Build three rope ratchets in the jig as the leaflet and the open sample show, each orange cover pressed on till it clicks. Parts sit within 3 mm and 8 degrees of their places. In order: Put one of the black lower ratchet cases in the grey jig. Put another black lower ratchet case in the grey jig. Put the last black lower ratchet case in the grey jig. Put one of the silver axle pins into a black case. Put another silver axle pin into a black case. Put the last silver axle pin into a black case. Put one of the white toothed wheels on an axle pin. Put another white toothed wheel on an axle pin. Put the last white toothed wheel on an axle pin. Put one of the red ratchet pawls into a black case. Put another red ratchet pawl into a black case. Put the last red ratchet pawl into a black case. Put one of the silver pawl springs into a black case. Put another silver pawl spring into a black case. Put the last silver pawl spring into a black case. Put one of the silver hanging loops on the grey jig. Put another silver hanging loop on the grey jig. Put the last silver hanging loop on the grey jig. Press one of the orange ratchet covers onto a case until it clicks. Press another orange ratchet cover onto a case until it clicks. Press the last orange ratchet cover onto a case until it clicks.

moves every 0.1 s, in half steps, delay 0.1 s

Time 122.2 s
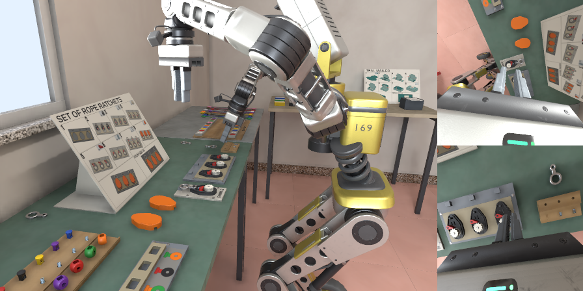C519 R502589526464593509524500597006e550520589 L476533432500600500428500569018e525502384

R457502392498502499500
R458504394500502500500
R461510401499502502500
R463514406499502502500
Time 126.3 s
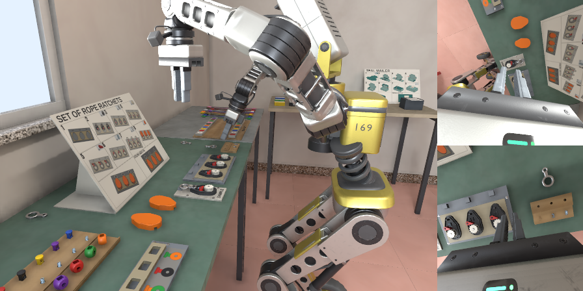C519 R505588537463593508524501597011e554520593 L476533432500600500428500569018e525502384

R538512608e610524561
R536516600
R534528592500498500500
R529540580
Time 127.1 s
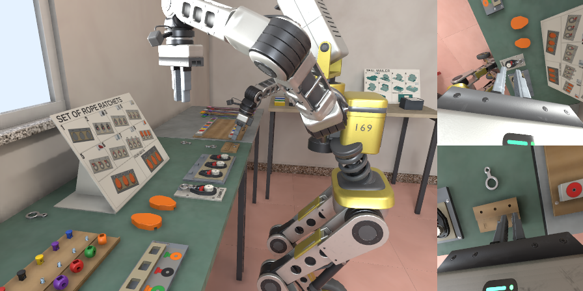C519 R517600570464593507522501598011e591534611 L476533432500600500428500569018e525502384

hold
hold
hold
R497510501502498501503
R497518501
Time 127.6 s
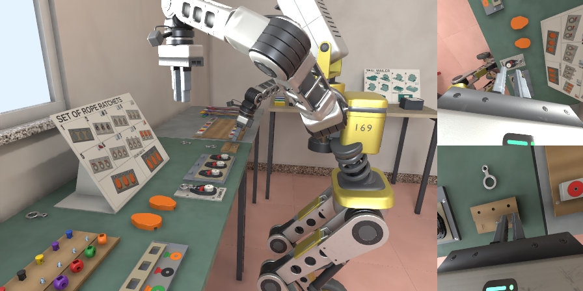C519 R517601570464593508522501597011e591535611 L476533432500600500428500569018e525502384

R497520501
R498514499
hold
hold
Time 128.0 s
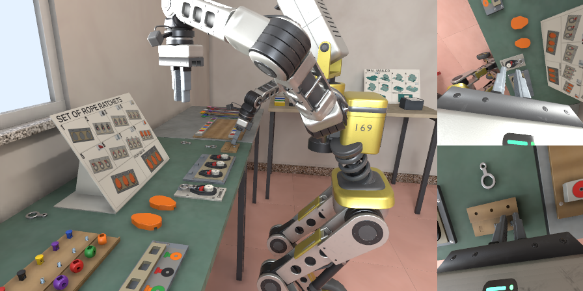C519 R516604570463593508521500598014e590536611 L476533432500600500428500569018e525502384

hold
R500500500498500499497
hold
R500500500500500500497
hold
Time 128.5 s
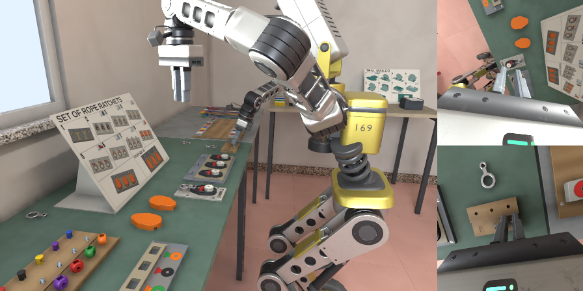C519 R516605570464593507521501598011e590536611 L476533432500600500428500569018e525502384

R500500500500500500497
hold
R500492500
R500478500500500500507
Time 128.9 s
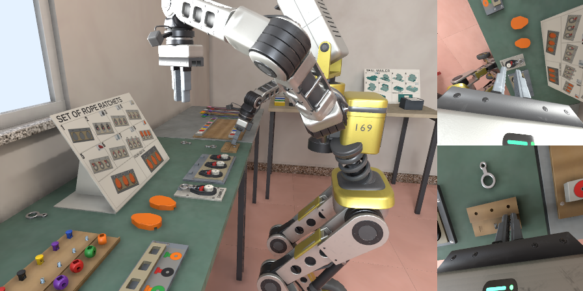C519 R516604570464593507521501598005e590536611 L476533432500600500428500569018e525502384

R498460495
R493444484e488472493
R480444457500502500500
R462452424
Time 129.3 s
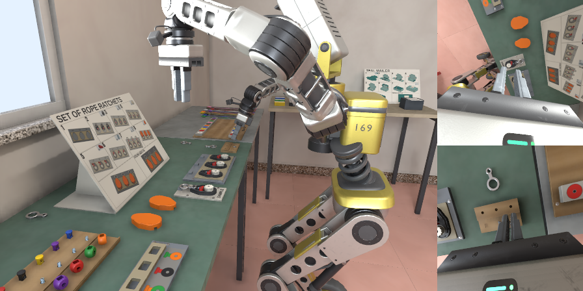C519 R516597568463593507521501598006e589533611 L476533432500600500428500569018e525502384

R451468399500504500500
R448484391500504500500
R448498391500504500500e379470430
R449506394500504500500e388478422
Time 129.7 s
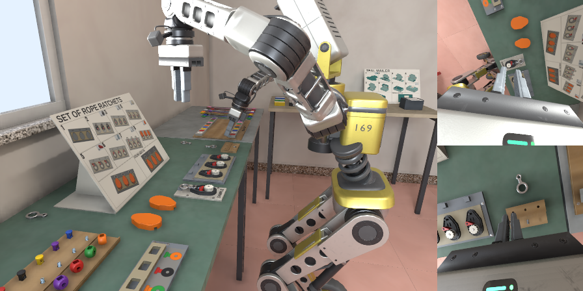C519 R507589549464593509524500597006e567524602 L476533432500600500428500569018e525502384

R453514403e404492421
R459526413499502502500e421508428
R469534437e443516446
R484538466
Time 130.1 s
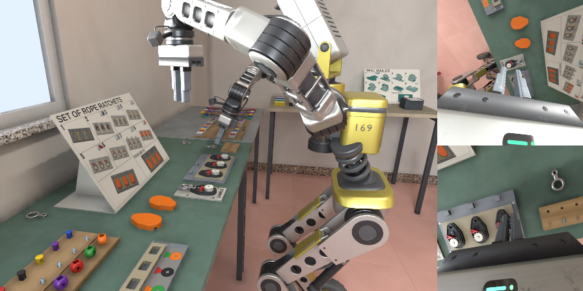C519 R497592529464593510527500596006e546522586 L476533432500600500428500569018e525502384

R495530488
hold
hold
R500500500500502500500
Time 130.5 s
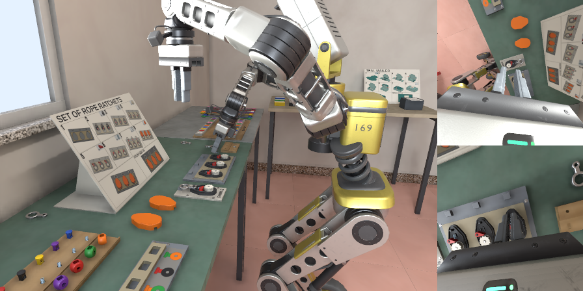C519 R495598524464593510527500596006e541525582 L476533432500600500428500569018e525502384

hold
hold
R501504503
R502510505
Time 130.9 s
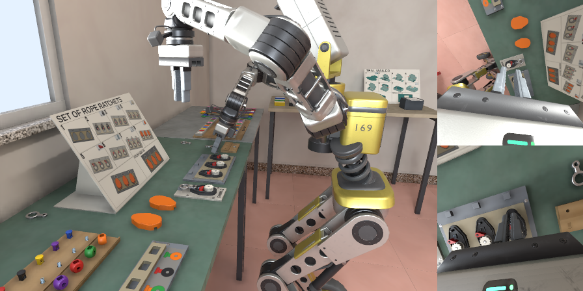C519 R495598524464593510528500596006e541525581 L476533432500600500428500569018e525502384

R503512504
R502510501
R503508499
R503508499
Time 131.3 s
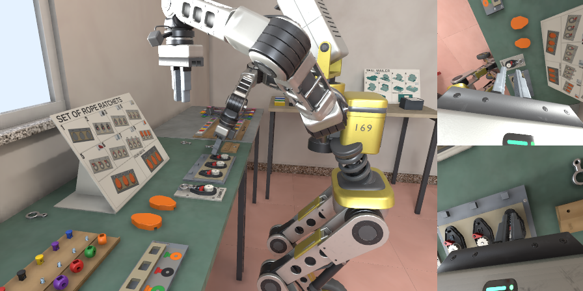C519 R495600524464593510528500596006e541526582 L476533432500600500428500569018e525502384

R501508498
R500506500
hold
hold
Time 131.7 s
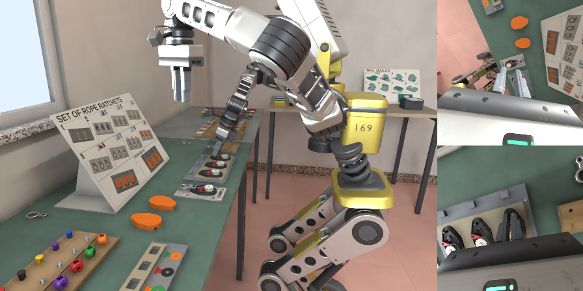C519 R495602524464593510528500596006e541527582 L476533432500600500428500569018e525502384

hold
R500500500500500500510
R500500500500500500505
hold
hold
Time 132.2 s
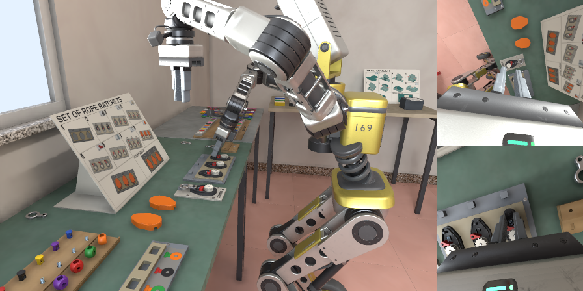C519 R495602524464593510528500596011e541527582 L476533432500600500428500569018e525502384

R500492500
R500476500
R504460509
R513448526
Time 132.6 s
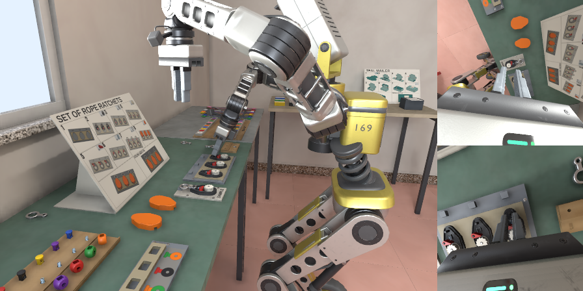C519 R495600524464593510528500596011e542526582 L476533432500600500428500569018e525502384

R529450555500498500500
R547466588500496500500
R557486607500496500500
R559502608501496498500e617514581
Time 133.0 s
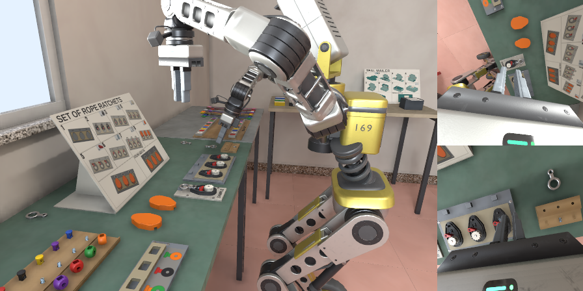C519 R501590536463593510526500597011e553522593 L476533432500600500428500569018e525502384

R553518598501496498500e611524564
R545536584500496500500e599534548
R532546561
R516546532
